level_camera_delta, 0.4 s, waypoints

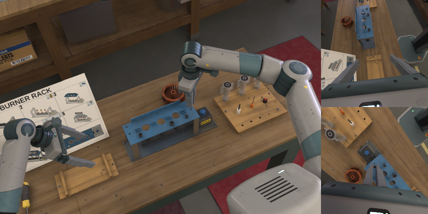R 59 995 800, 0 100 0, -44 0 -90, 10. L -327 965 582, 51 83 23, 41 0 -91, 120. Base. Camera 1162, -5 78 62, 100 6 0

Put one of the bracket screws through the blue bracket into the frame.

R502500500500501501490 L500500500501501501500 B500500500
